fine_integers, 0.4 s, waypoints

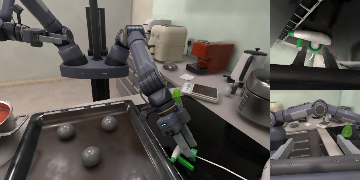R 390 -103 264, -9 99 -14, 99 10 4, 110. L 813 338 38, 55 47 -69, -73 68 -12, 41. Camera 1063 114 375, -86 16 -48, 15 99 6
39015,-10255,26353,-12131,-13916,-11030,11000,81312,33791,3801,-9925,21302,2656,4093

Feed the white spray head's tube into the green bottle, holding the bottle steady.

39005,-10250,26357,-12121,-13925,-11036,11000,82355,34777,2471,-9914,21273,2638,4093
